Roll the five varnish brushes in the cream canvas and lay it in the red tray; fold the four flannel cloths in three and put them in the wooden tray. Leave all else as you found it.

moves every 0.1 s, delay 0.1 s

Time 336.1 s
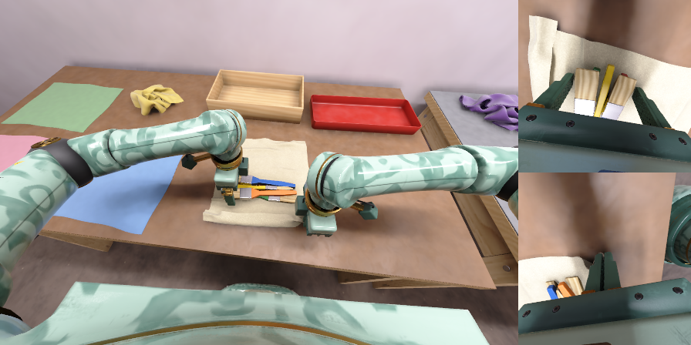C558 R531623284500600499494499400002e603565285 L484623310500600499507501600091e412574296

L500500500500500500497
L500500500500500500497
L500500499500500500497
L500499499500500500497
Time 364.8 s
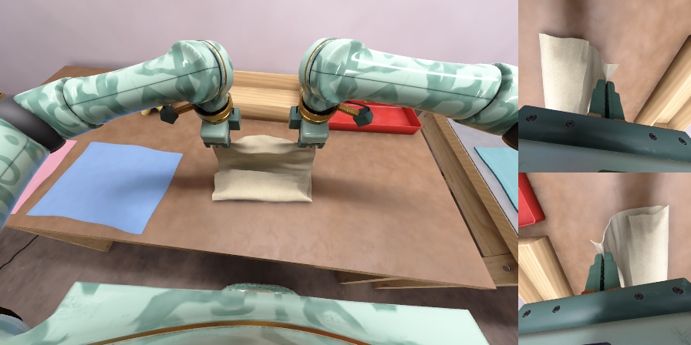C558 R527594323502597525494525403002e597544293 L481595324502597525506475597002e408556301

R498502468505500499500 L499501468506500500500e496498499
R498505469506500499500 L499505470506500500500
R498509469506500500500e498504501 L500509471505500500500
R498514472505500500500e496509502 L500513473505500500500
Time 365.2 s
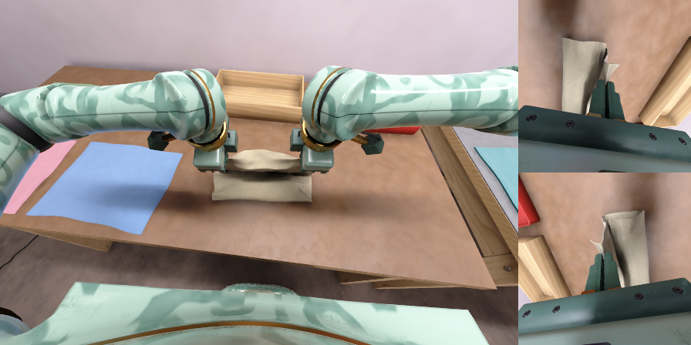C558 R526595310502594534494534406002e598543292 L480597311502594534505466594002e407555301

R498517475505500500500 L500516476505500500500
R498519478504500500500 L499518479504500500500
R498520481504500500500 L499520481503501500500
R499522484 L500521483503501500500
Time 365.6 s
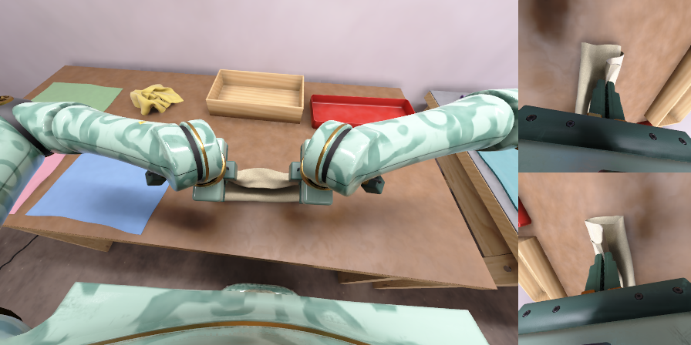C558 R526603300502592540494540408002e595548294 L480603302502592540505460592002e409560300

R499522486502499499500 L500521486
R500521489 L500520489501500500500e501520493
R500520491 L499520492
R500520494 L499519494
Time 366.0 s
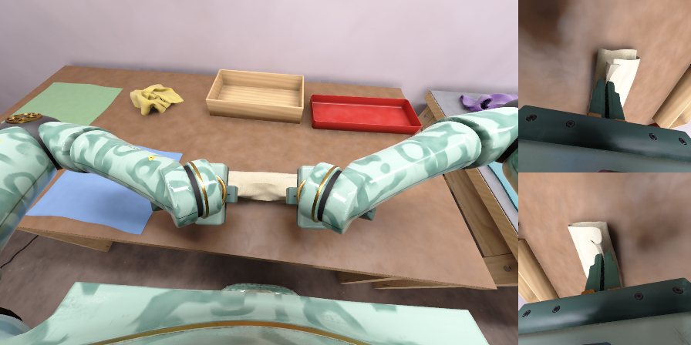C558 R526612295503591542495542409002e593555293 L480612297503591542506458591002e410568298

R500518495 L500517496
R500511497 L500510498
hold
hold
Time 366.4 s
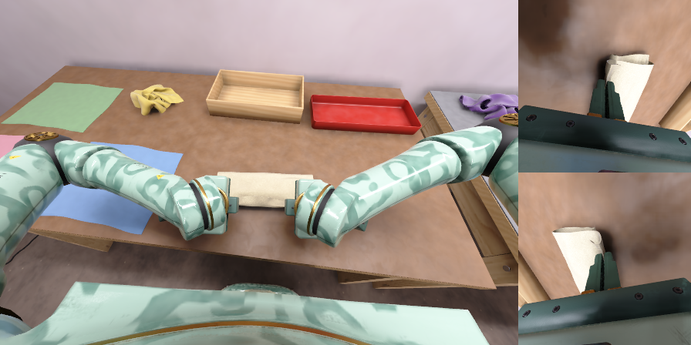C558 R526618294503591542495542409002e592559293 L480618295503591542506458591002e409572296

hold
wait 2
R500503496496501501500 L500504496496500500500
R499508492491501501500 L499507493491500500500
R499509491487500501500 L499509492487500501500
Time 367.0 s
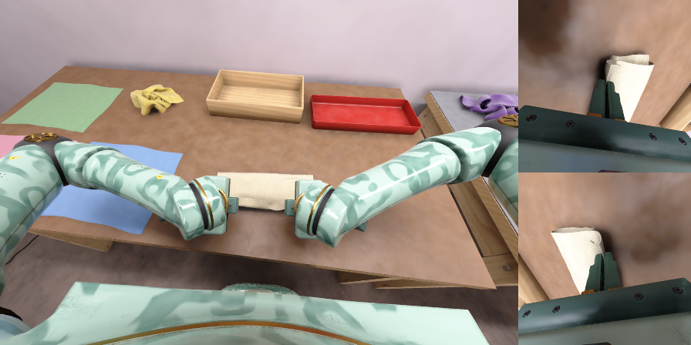C558 R525619293502592538494538408002e593560292 L480619294503592538506462592002e409572296

R499508492486499501500 L500508492486500501500
R500507493485500501500e508507494 L500507493485500501500
R500506494486500501511 L500506495486500500511
R500504496488500501500 L499504496488500500500
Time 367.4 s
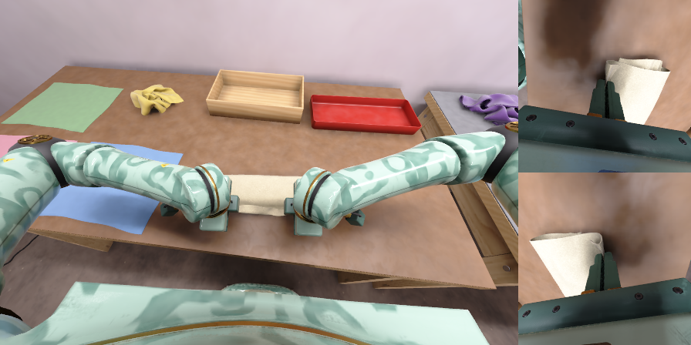C558 R525622290501598519494519402002e596562290 L479622292501598519506481598002e407572295

R500502496491500501500 L499502495491500500500
R500501493494500500500 L500501492493500500500
R500501489495500500500 L500501489495500501500
R499500487496500500500 L499500487497500501500
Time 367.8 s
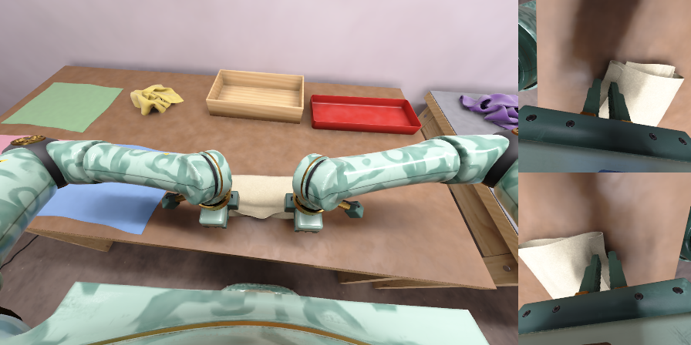C558 R525623287501600507494507400013e597562290 L479623289501600506506494600014e407572295

R499500486497500500500 L499500486498500500500
R499499485 L499499485e500504498
R499498485500500500507 L499498486499500500507
R499494488 L500494488
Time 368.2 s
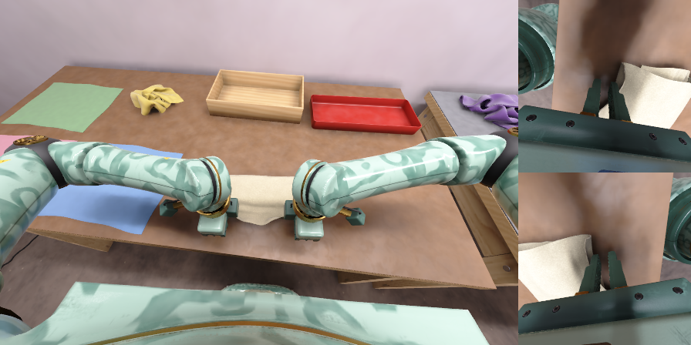C558 R525623282501600503494503400014e596563290 L479623283501600504506496600016e407573294

R500490492500500500525 L500490492500500500525
R500485498 L501485498
R500483504 L501483504
R500488504 L501488504
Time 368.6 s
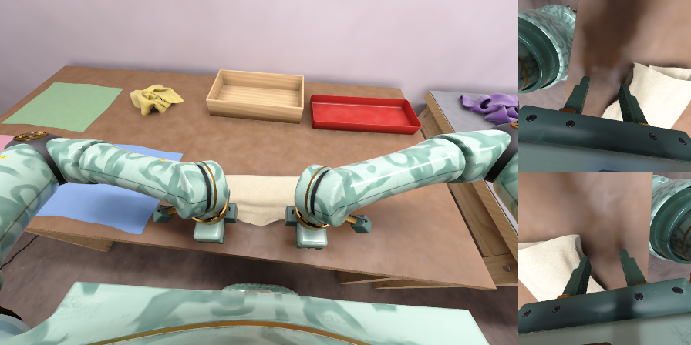C558 R525619279500600504494504400045e595558292 L479619281500600504506496600046e408568297

hold
hold
hold
hold
R496501504500500500494 L504500504500500500494
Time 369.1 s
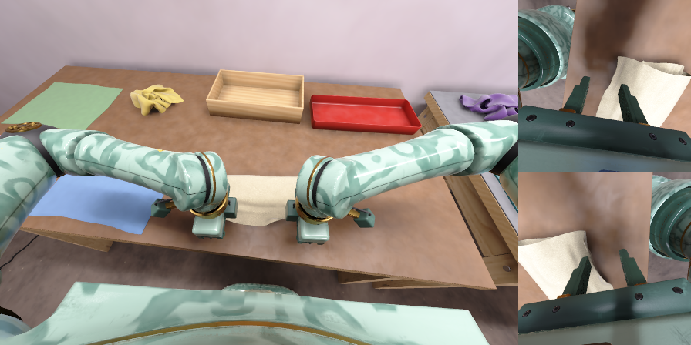C558 R525617280500600503494503400045e596557292 L479617282500600503506497600046e408567297

R492501508 L508501508
R490502511501500500500 L511503510501500500500
R490503512502500500494 L511504510
R491505511502500500500 L511505509502500500500
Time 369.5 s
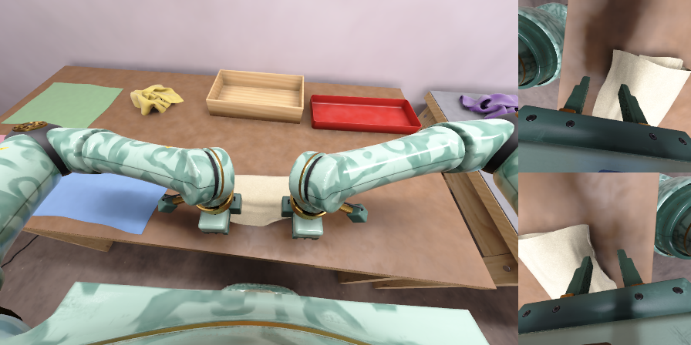C558 R522618284501600504494504400033e592558293 L482618285500600504506496600041e412568299

R491506511502500500494 L511505509502500499494
R491507509 L511507508502500499500
R492508506501500500494 L509508506501499500494
R495509503 L505509502e505511497
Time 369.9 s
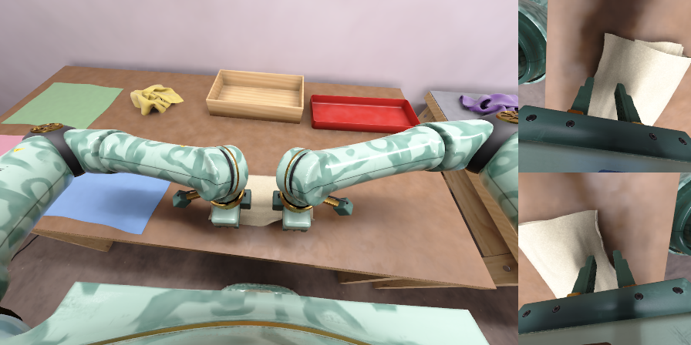C558 R518620288501600506494506400027e589559294 L486620289501600506506494600034e415570299

R498509501501500501494 L502509500501500500494
R500508499 L500508500
R500506499500500500495 L500506500500500500494
hold
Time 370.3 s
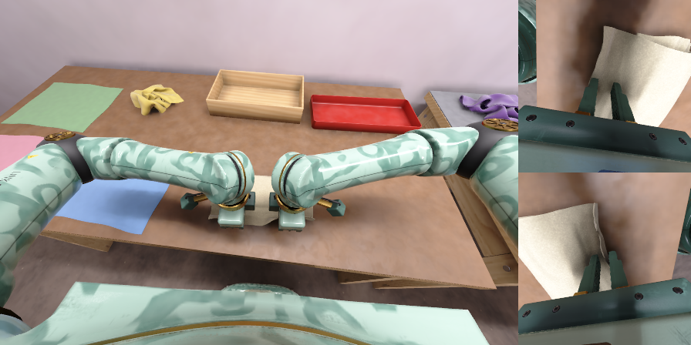C558 R517624288500600507494507400010e588563293 L488624290500600507506493600016e416574298

R500501500 L499501500500500500495
R500499502 L500501501
R500499504500500500510 L500500503500500500510
R500499505e502503498 L500500505
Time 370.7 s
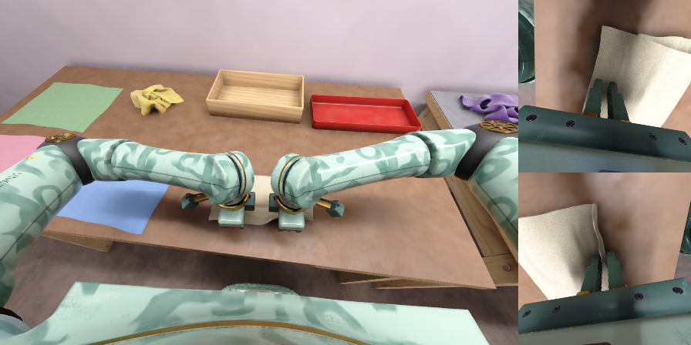C558 R517625289501600506494506400010e588563294 L488624290500600506506494600011e416574298

R501500504500500500515e502503498 L500500505500500500514
R501500504e501501499 L500500504
R500499505501500500506e501500500 L500500504501500500506
R500499505 L500500504
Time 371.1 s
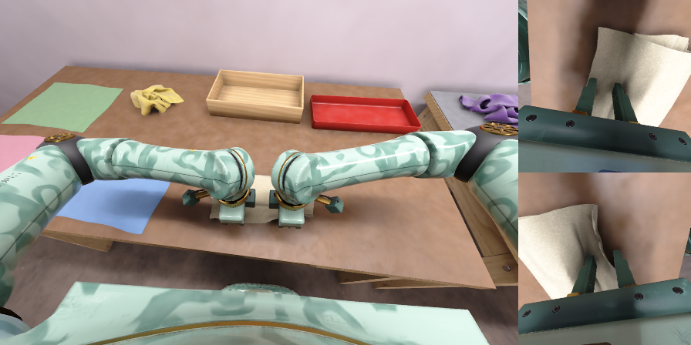C558 R517625291501600506494506400028e589564293 L488624292500600506506494600026e416574298

R500499503 L500500503
hold
hold
hold
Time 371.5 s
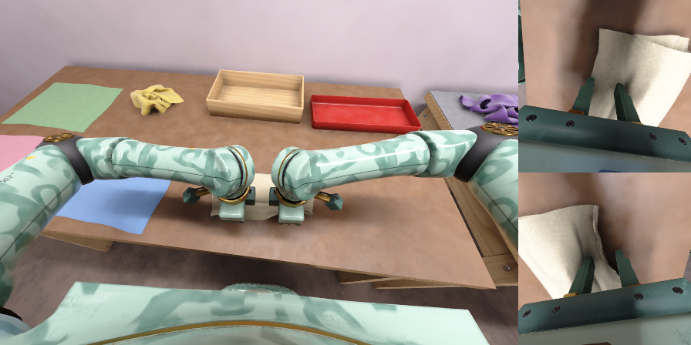C558 R517624292500600507494507400034e589564293 L488624293500600507506493600032e416574298

R500492499 L500493499
R500484498500500500517 L500485498500500500517
R500480500 L501479500
R500480504499500500529 L501479504499500500538
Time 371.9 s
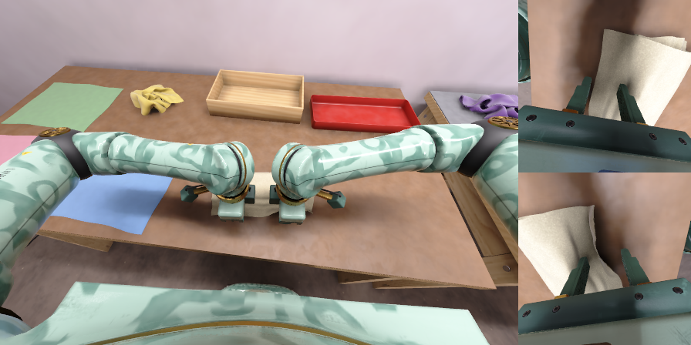C558 R517620292500600507494507400051e589561294 L488621293500600507506493600049e416571299

R501480513498500500500 L501480513498500500500
R502481521497500500523 L501482522497500500524
R503490528497500500500 L501490529497500500500
R503500530497500500500 L501500531497500500500e502504500
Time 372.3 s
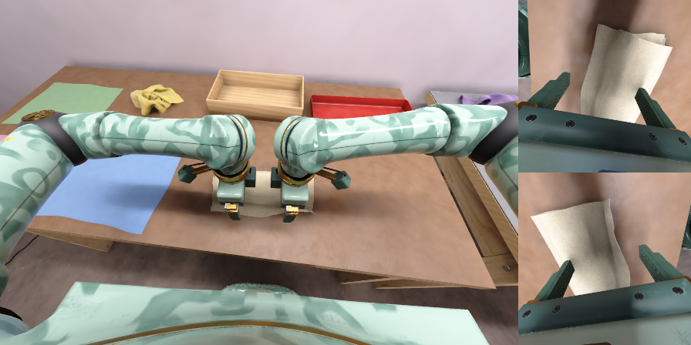C558 R518613300500600503494503400102e590554295 L489613301500600503506497600102e416564302

R503512527497500500500 L501512528497500500500e503514497
R502520522498500500500 L501520523498500500500e504518495
R501523513499500500500 L501523514499500500500
R500520506 L500521506
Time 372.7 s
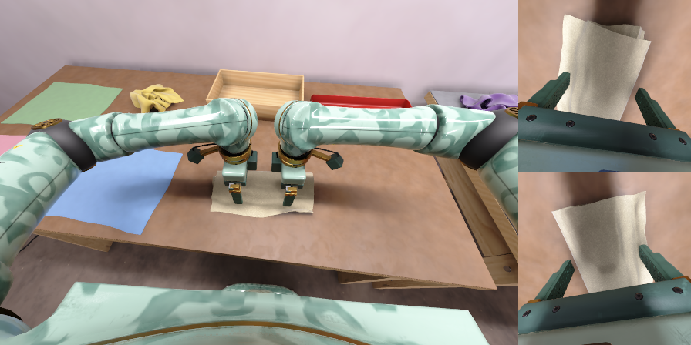C558 R518619309500600500494500400102e589559294 L489619311500600499506501600102e417570300

R500512501 L500513501
hold
hold
R500500499
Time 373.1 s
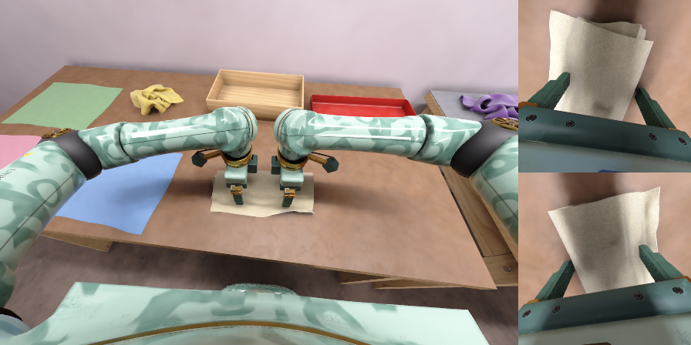C558 R518622310500600500494500400102e589562294 L489622311501600500506500600102e417572299

hold
R500498499
R500493499
R500489498
R500487497501500500500
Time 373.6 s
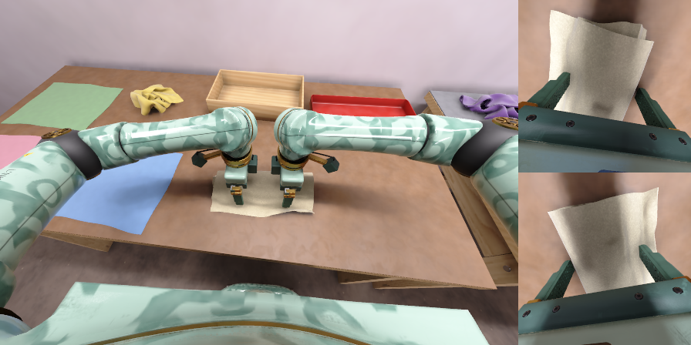C558 R518621310500600500494500400102e589560294 L489622311501600500506500600102e417572299

R499486494502501500497
R499485491503500500500
R499486488504500500469
R499489485505500500500e501495500
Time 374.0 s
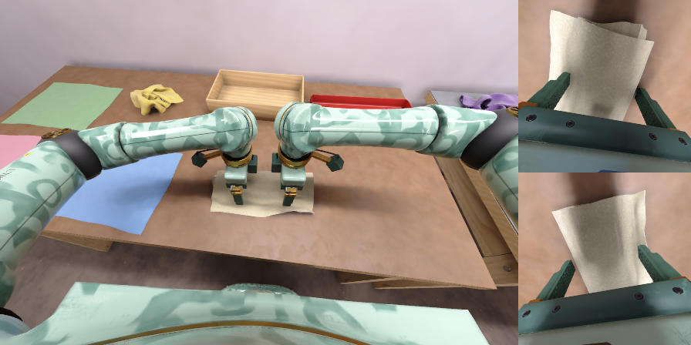C558 R518615307500600503494503400084e590556294 L489622311501600500506500600102e417572299

R499493484506500499470
R498498482506500499500
R498503482506500500471
R499507484506500500500
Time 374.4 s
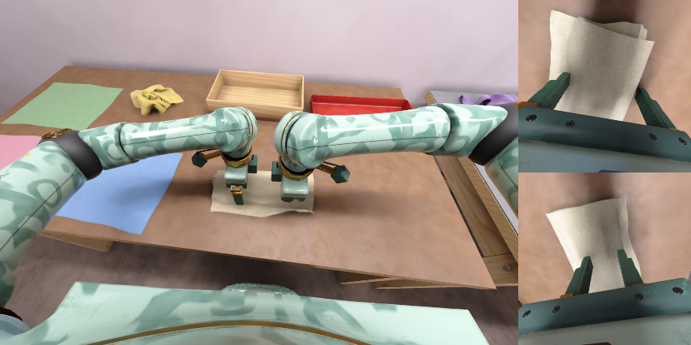C558 R518613300501599512494512401025e590555295 L489623311501600500506500600102e417572299

R499510487505500500495
R499512490503500499500
R499513493502500500500
R500512496501500500500
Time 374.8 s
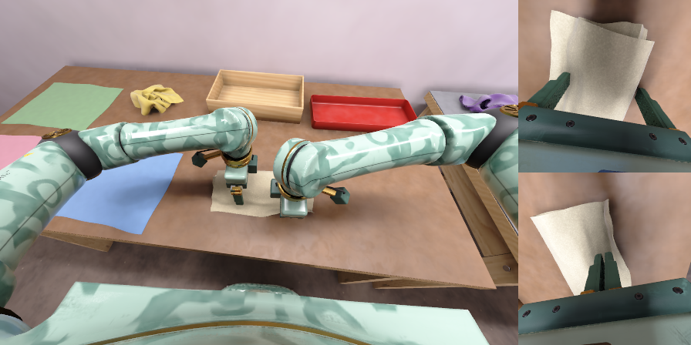C558 R517617296501598518494518402003e589557295 L489623311501600500506500600102e417572299

R501509497
hold
R500502499
R500505500
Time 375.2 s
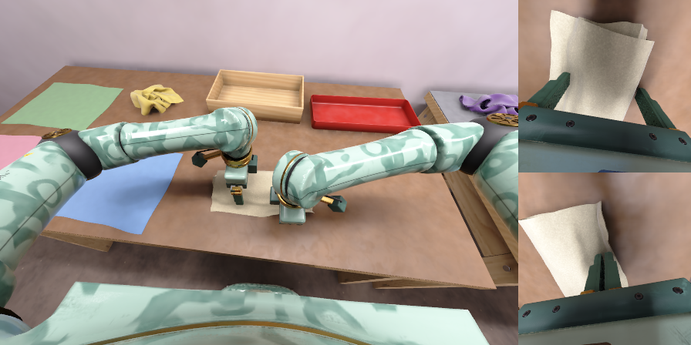C558 R518621294501598519494519402003e588560294 L489623311501600500506500600102e417572299

R500509500
R500510500
R500507500499500500500
R500503500497500500500
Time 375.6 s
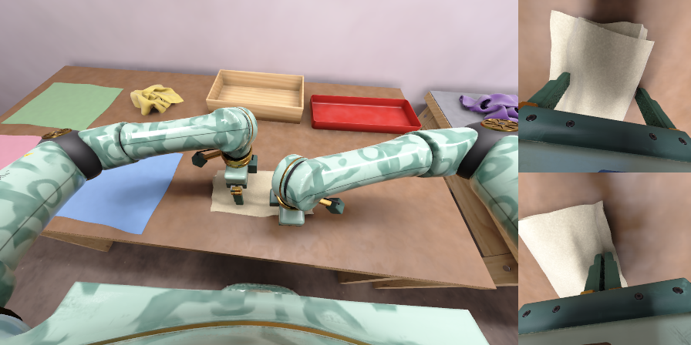C558 R517624295501598519494519402003e588563293 L489623311501600500506500600102e417572299

R500502501496500500509
R500502502495500501500
R500502503495500501510
R501502504497500500500
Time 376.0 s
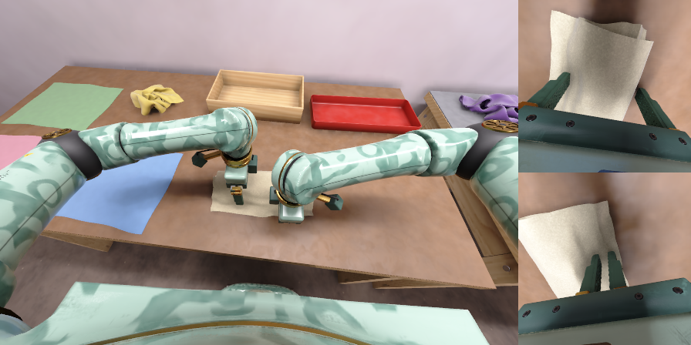C558 R517624295500599513494513401018e589563293 L489623311501600500506500600102e417572299

R501502504498500500506
R501502504498500500500
R501502503498500500505
R501502504
